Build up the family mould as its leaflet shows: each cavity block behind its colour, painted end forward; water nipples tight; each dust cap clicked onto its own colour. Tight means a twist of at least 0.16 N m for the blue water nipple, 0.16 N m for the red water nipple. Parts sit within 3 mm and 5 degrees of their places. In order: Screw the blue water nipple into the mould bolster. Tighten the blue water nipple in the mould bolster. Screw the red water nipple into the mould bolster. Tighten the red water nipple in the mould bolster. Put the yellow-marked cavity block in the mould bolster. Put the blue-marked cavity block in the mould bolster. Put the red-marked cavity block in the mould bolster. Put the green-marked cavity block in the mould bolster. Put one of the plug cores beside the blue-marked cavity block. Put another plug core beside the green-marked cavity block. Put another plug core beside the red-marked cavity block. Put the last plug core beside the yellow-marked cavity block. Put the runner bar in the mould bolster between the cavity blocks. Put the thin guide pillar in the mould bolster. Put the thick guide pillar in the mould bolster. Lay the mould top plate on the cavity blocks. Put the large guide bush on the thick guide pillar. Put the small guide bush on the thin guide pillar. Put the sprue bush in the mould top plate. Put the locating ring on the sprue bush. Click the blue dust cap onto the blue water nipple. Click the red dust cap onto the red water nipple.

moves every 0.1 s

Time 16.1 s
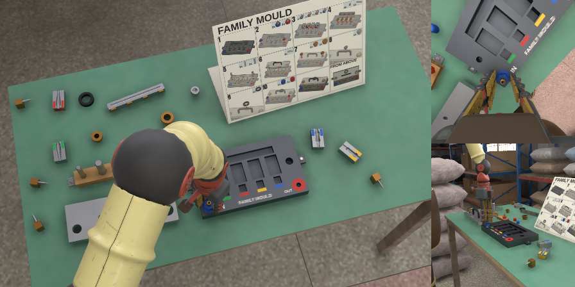C566 R500844361501600500585499447034e481680320

R499498499500443500500
R500498499500442500500
R500498498500442500500
R500498499500442500500
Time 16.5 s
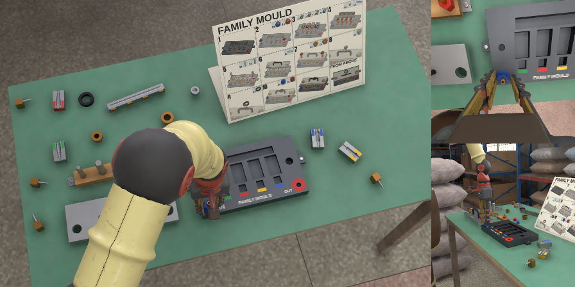C566 R500844361501600500595500530034e481680320

R500498499500442500500
R500498499500443500500
R499499499500443500500
R499499499500442500500
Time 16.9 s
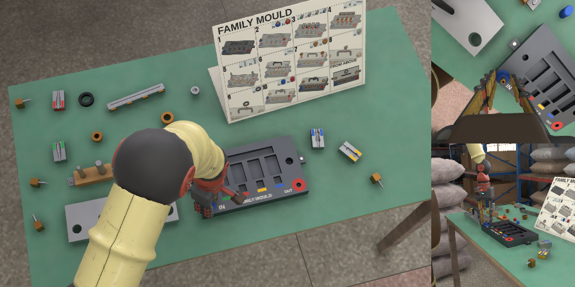C566 R500844361500600500549500587034e481680320

R500498499500442500500
R500498499500449500500
R500498498500460500500
R500498498500474500480
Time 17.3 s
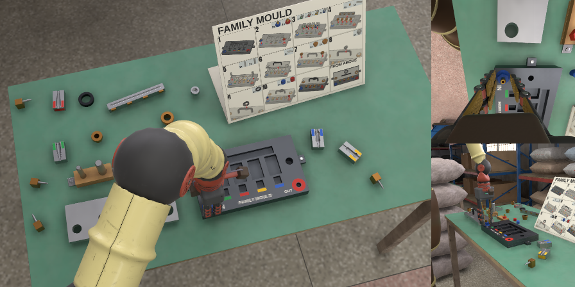C566 R500844361500600500465500594034e481680320

R500498499500489500500
hold
R499499499500500500500
hold
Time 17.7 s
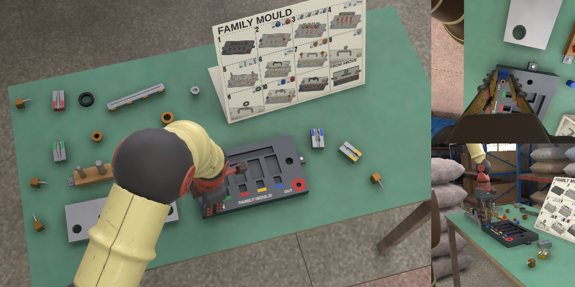C566 R500844361500600500456501590024e481680320

hold
hold
hold
R500499498500507500500
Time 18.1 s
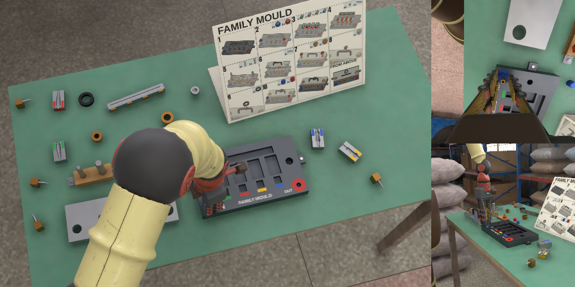C566 R500844361500600500456501590023e481680320

R500499498500520500500
R500499498500535500500
R500499499500548500500
R499499499500555500500
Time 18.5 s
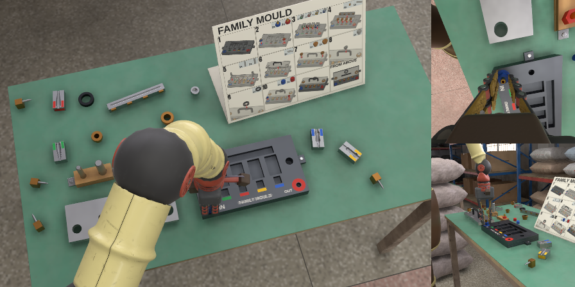C566 R500844361500600499503501600023e481680320

R499499499500557500500
R500499499500558500500
R500499499500558499500
R500499499500558499500
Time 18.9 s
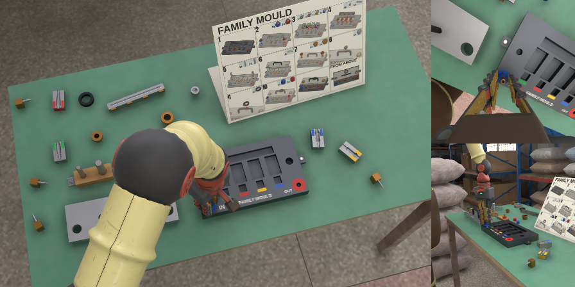C566 R500844361500600499578500562023e481680320

R500499499501558500500
R500499499501558500500
R500499499500558499500
R500499499500557499500
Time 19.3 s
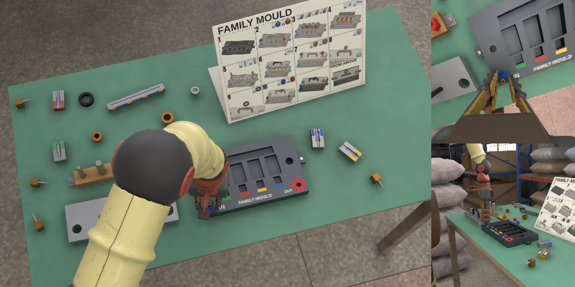C566 R499844361500600499600500491023e481680320

R500499499501557499500
R500499499501558499500
R501499499500558499500
R501499499500558499500
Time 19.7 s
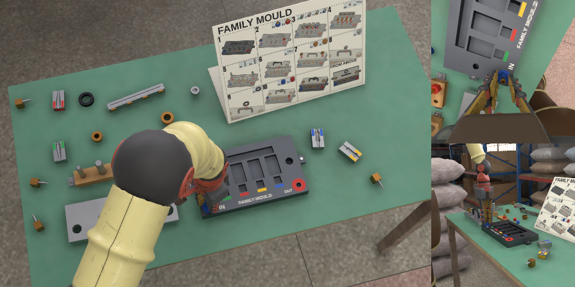C566 R499844361500600500558500419023e481680320

R501499499500558499500
R501499499500557499500
R501499499500557499500
R501499498500558499500
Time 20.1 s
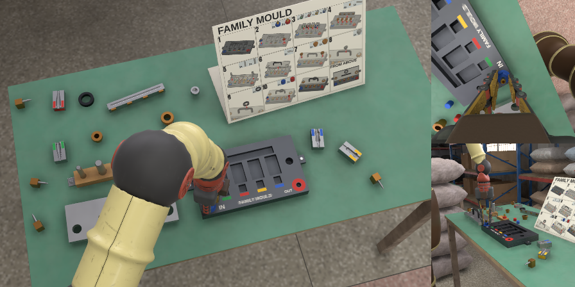C566 R499844361500600500466500406023e481681319

R501499498500558499500
R501499498500558499500
R500499498500558499500
R500499498500551499500
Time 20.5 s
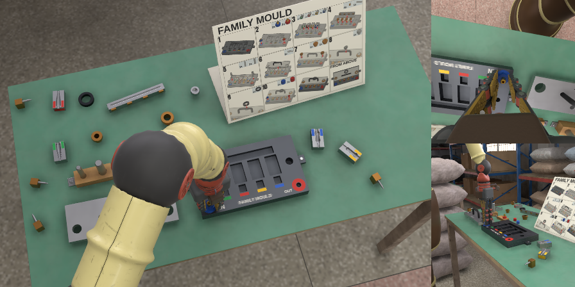C566 R499844361500600500410500456023e480681319

R500499498500540499500
R500499498500526499500
hold
R500499498499503499500
